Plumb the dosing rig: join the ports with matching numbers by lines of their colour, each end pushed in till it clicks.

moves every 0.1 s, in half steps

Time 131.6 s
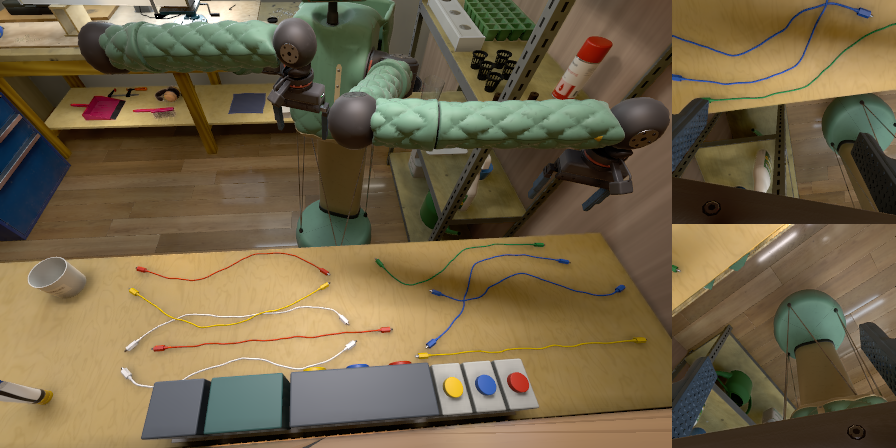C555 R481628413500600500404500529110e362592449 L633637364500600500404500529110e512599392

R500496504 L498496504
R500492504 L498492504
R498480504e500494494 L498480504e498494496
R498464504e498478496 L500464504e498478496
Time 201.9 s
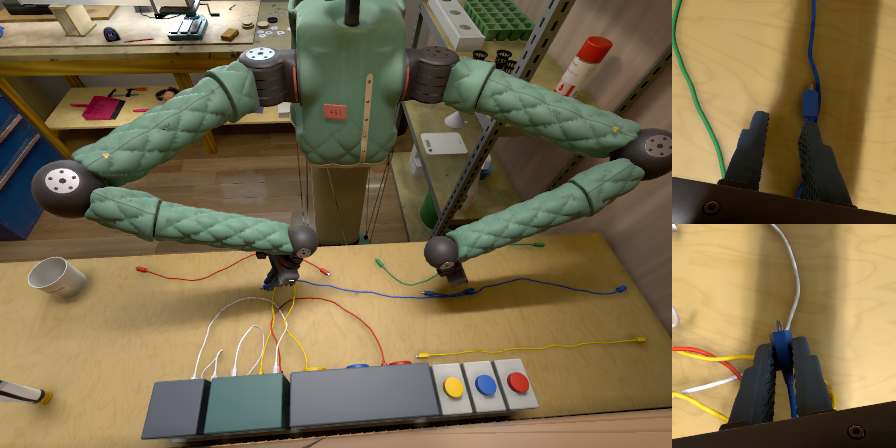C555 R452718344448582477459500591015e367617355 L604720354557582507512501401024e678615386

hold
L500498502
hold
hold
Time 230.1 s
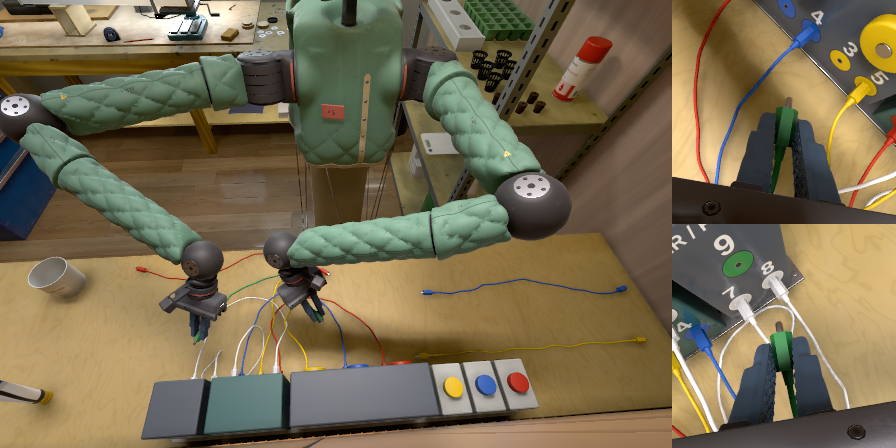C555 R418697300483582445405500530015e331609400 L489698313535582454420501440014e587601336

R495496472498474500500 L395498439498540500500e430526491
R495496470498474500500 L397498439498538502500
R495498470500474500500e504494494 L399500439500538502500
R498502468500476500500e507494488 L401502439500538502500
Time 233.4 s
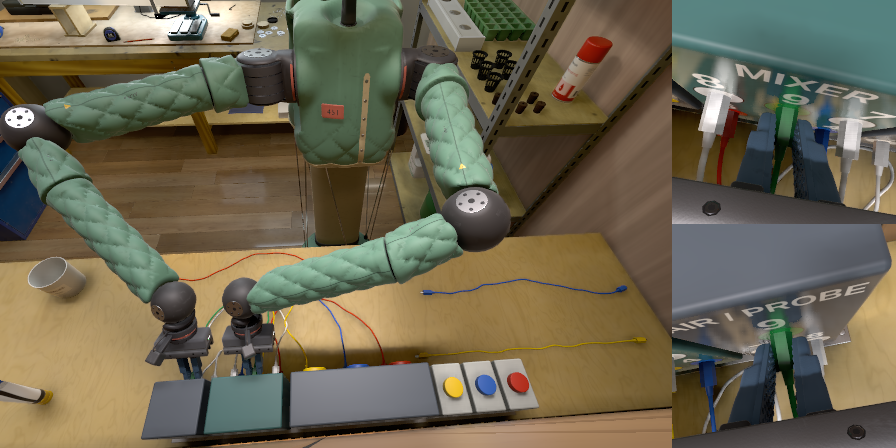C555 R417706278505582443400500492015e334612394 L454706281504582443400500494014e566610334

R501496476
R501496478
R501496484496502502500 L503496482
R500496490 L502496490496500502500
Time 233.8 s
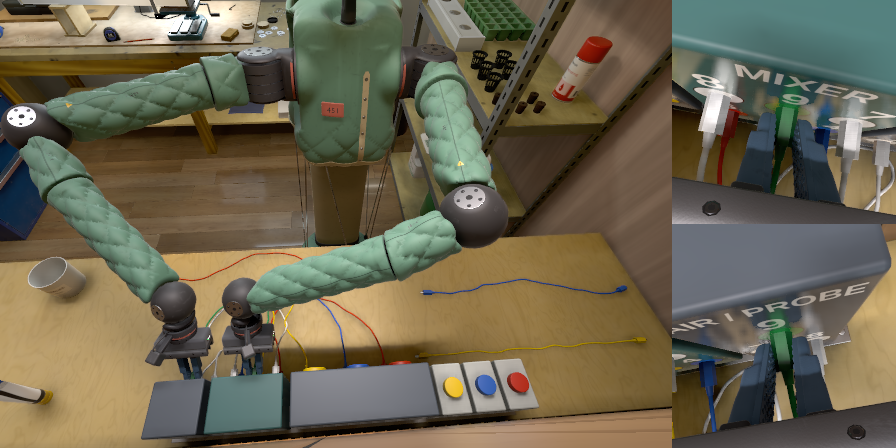C555 R417706278505582443400500492015e335612393 L454706281504582443400500494014e566610334

R500496496498502500500 L502496496498500502500
R500496502498500500500 L502496500
R502496504 L502496502
R502496506 L504496504500500500500
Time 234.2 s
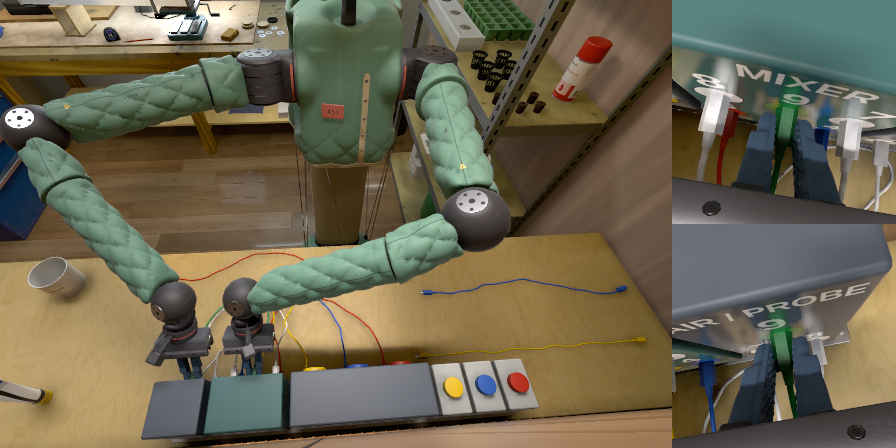C555 R417706278504582443400500492015e334612394 L454706281503582443400500494014e567609334

L504496504
hold
hold
R502496506502500500510 L504496504500500500510
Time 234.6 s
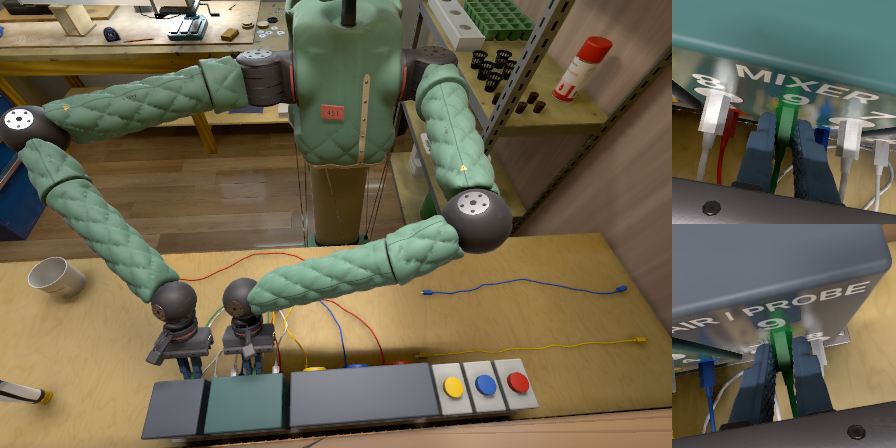C555 R417706278505582443400500492015e333612395 L454706281503582443400500494014e567609334

hold
hold
hold
R502490506 L502492506
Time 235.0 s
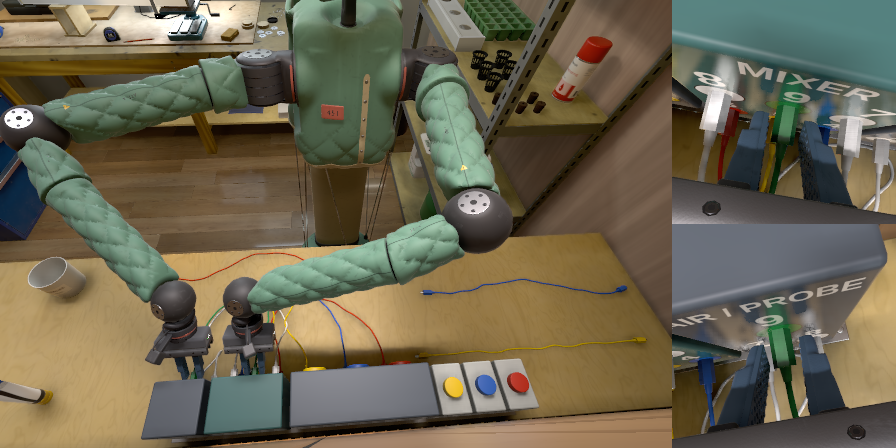C555 R417706279505582443400500492025e333612395 L454706282503582443400500494024e567609334

R502484510 L501484512
R505472520e502490498 L507472522500496500500
R512460533 L516460535500492500500
R524454535 L534456542500486500500
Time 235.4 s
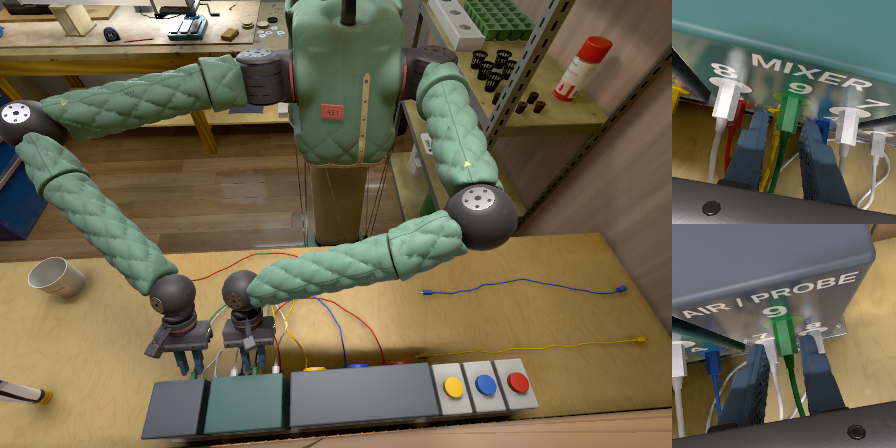C555 R418701282505582443400500492025e332610398 L455701285505582443400500492024e568605334

R543464532 L558464539498482500500
R563474521 L585474530500478500500
R578486512e535492444 L607488525500474500500
R588496508e541492434 L619496520500472500500
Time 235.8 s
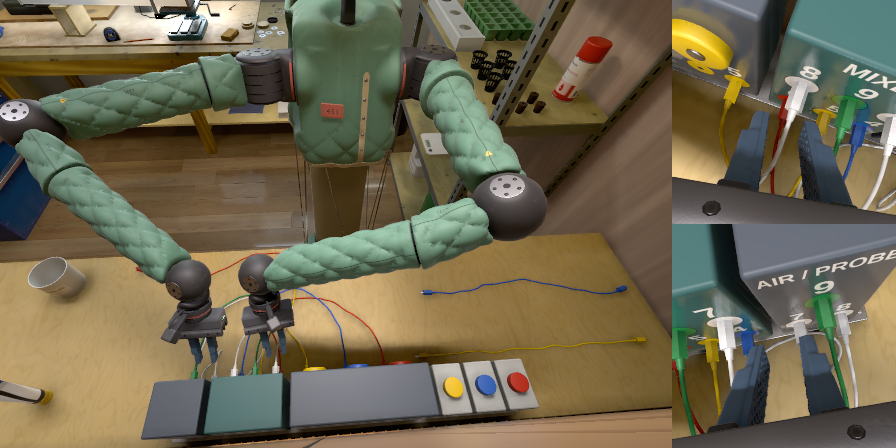C555 R429696287505582443400500492025e334608394 L470696292513582444403499477024e580601335

R590498508e547494430 L625500518500472500500
R588498510 L623498518500472500500
R589500514 L625500522502472500500
R589496514498500500500 L623496520500472498500
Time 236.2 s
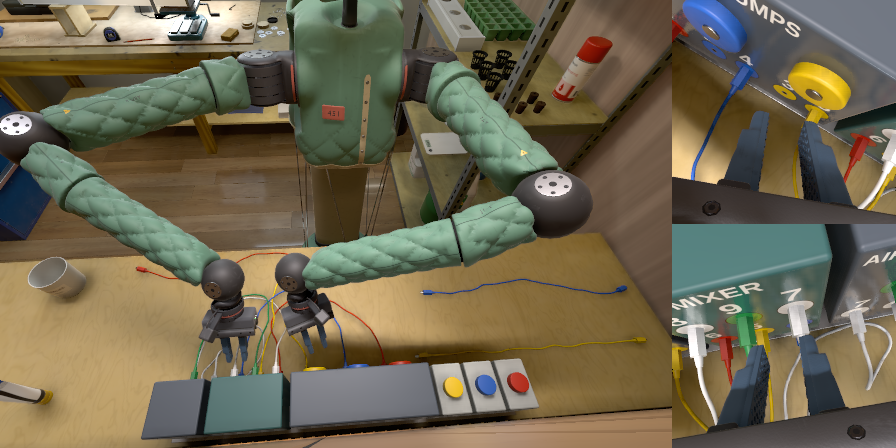C555 R444696288504582443400500492025e343607381 L492696294522582447408499461024e598599338

R588496512e561502429 L623498518500474498500
R588498510e561498431 L623500518500474500500
R590498510e565500431 L625498516500472500500
R592498510e567506433 L627498516500472500500
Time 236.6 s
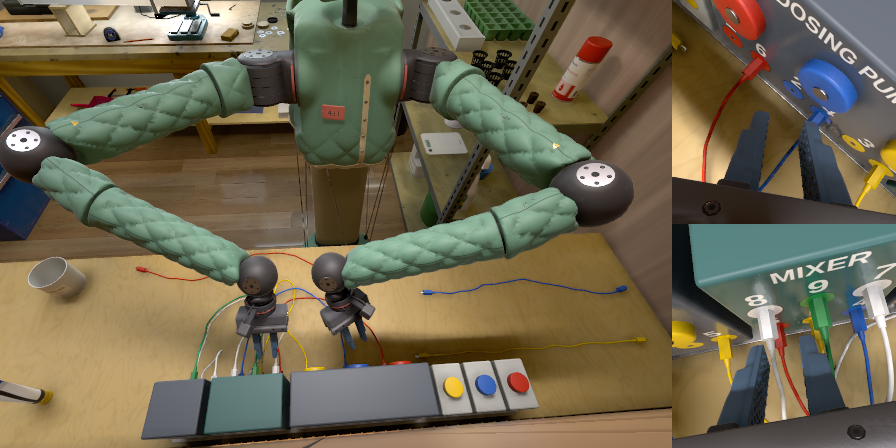C555 R465696290504582443400500492025e354607368 L520696298533582453419499442024e617599343

R588498510e567506437 L621498516500474500500
R590498512e571508437 L623498516500472500500
R588496512e575508439 L621496516500472498500
R588498512500502500500e579510440 L625500516502472498500
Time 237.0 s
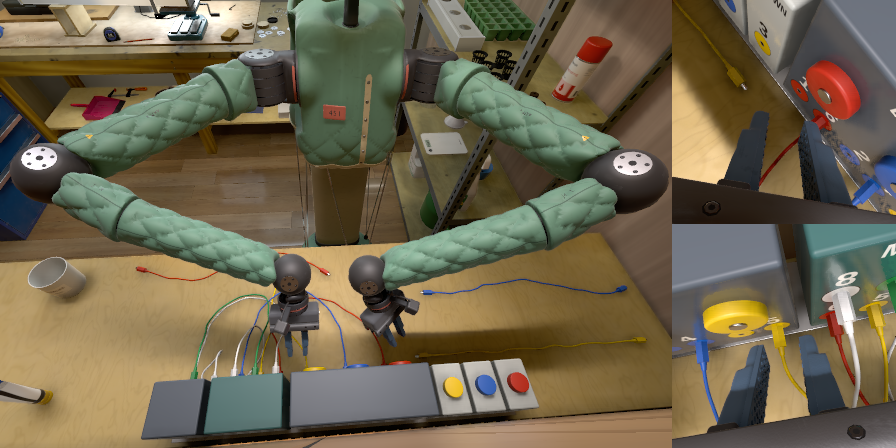C555 R481696291504582443400500492025e367607357 L542696300540582459429499429024e634598351

R588498510e581504442 L623500516502474500500
R590498510 L623498516500474500500
R590498510 L623498516500474500500
R590498510 L623500514500472500500
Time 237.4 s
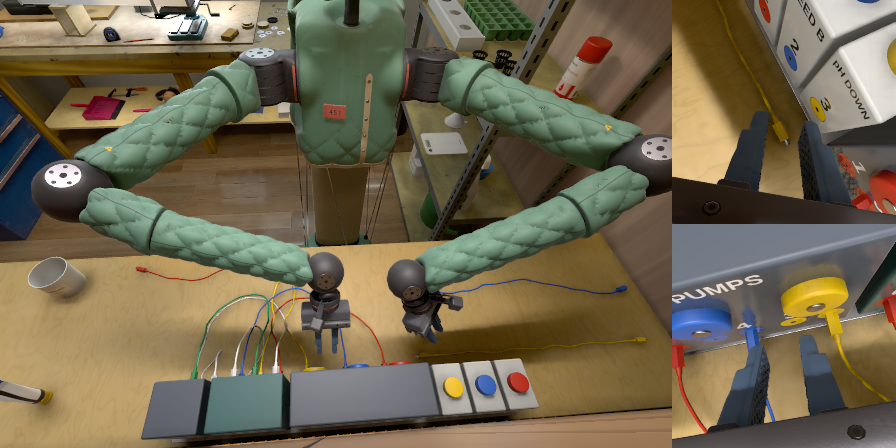C555 R501697293504582443400500493025e382607346 L570697303547582469446500416024e652598362

R588496510 L621498514500472500500
R586498510 L619498516500474498500e558506551
R584498510 L617498516500474498500e556504553
R584498510 L617498516500474498500e555508555
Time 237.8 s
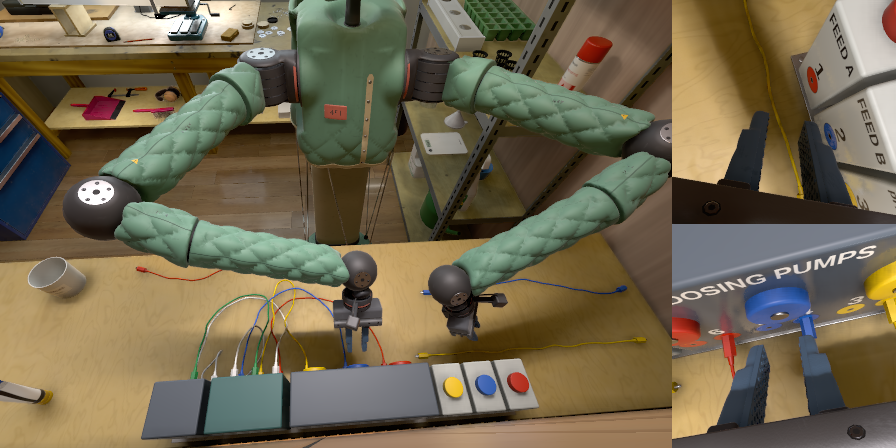C555 R519697294503582443400500493025e398609338 L596697305553582479462500407024e667599375

R584498510 L617498518500474500500e553514557
R584498508 L617496518500474500500e547512554
R584498510 L619498518500472500500e547514556
R582498510 L615496517500474498500e540514550
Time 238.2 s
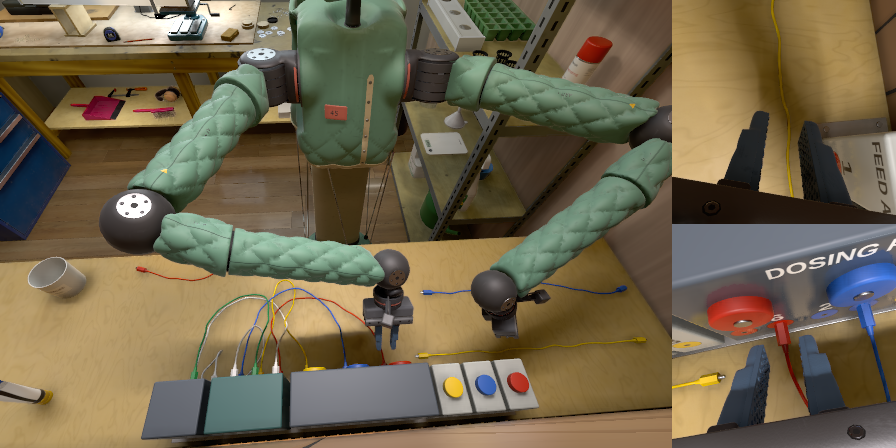C555 R537697296504582443400500493025e415610332 L621698308555583489481500402024e679601389

R580504510 L613498517500474498500e536516548
R582518510 L613502517500474498500e532516546
R580532510 L613508515500474500500e530516545
R580546510 L611520515500476500500e522520535
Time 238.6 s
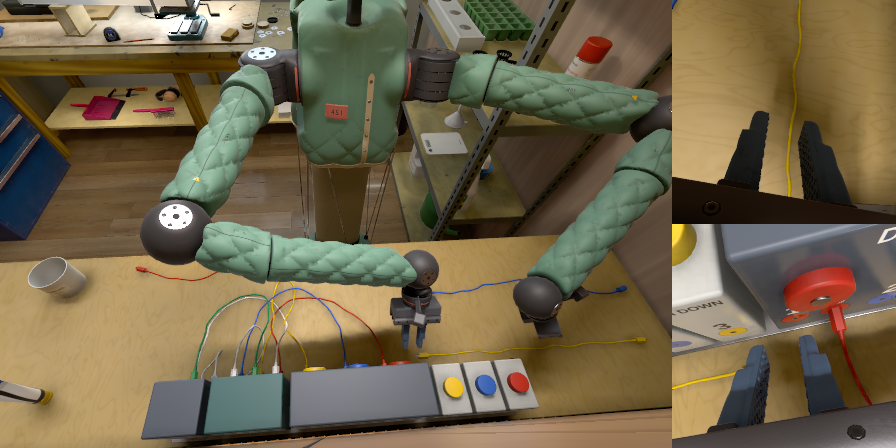C555 R554701297503582443400500493025e432614328 L645699311557582500499500400024e688603401

R576558510 L609536515500476498500e519524529
R568566509498500500482 L597550515500476498500e509526512
R558568507 L582560512500476498500e504546500
R544566506 L564560509498476500500e502556496
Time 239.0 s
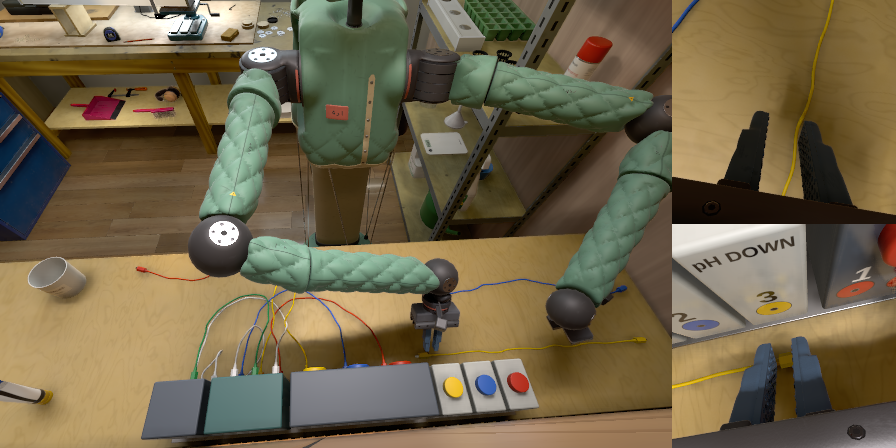C555 R567713298503582443400499493014e448624327 L664707313556582508514500401024e692609408

R526558505 L540558508498478500500
R512544507 L518544505500484500500
R502528504 L502528504500490498500
R498512502 L496512502500494498500
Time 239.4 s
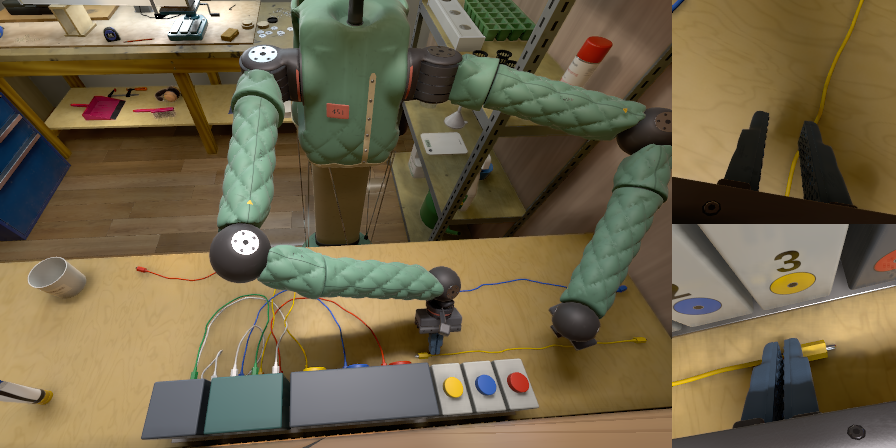C555 R573724299503582443400499493003e453630328 L672719314554582516528501404024e692615407

R498504504
hold
hold
hold
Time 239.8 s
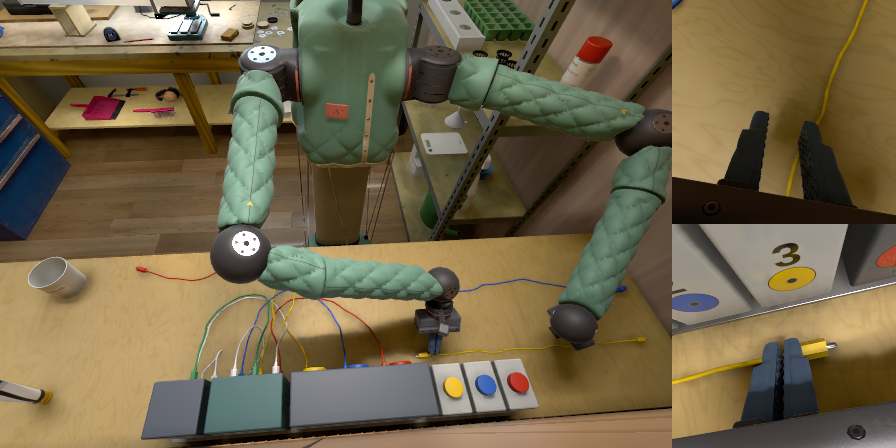C555 R573725299503582442400499493003e454631328 L671720314555582517530500404024e691616406

hold
hold
R494498500 L494496504
R492498500 L490494504
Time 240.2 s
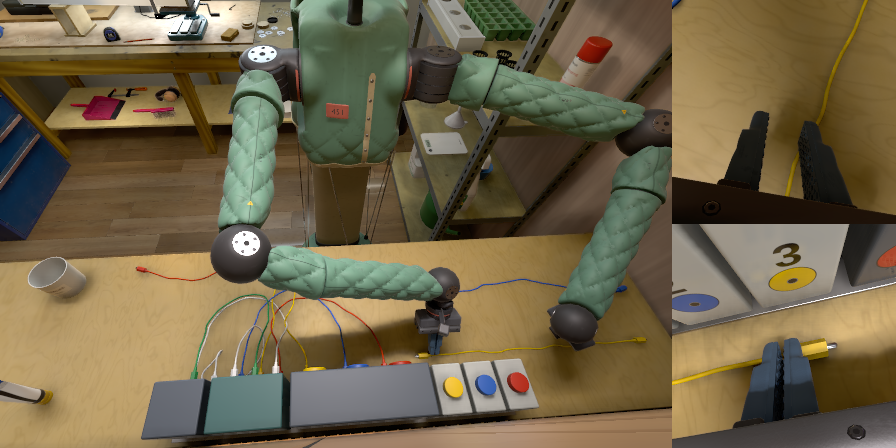C555 R573725299503582443400499493003e453631328 L671720314555582517530500404024e691616406

R492496502 L492494504
hold
hold
hold
